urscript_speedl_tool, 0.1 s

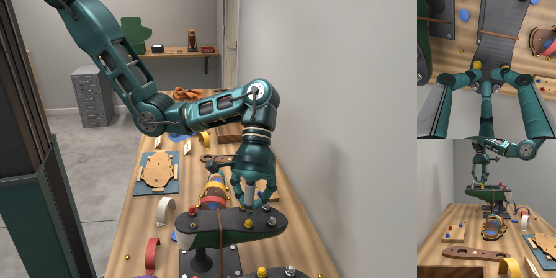R 90 448 520, 0 100 0, 26 0 96, 16, tips 0 -18 153, 16 9 153, -10 6 150. Camera 654, -1 47 88, 100 2 0

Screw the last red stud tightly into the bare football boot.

speedl(in_tool([-0.032, 0.155, -0.011, 0.01, 0.01, -0.60]), a=5)
rq_move(216)
set_thumb([0.000, 0.000, 0.000])
set_index([0.000, 0.000, 0.000])
set_middle([0.000, 0.000, 0.000])
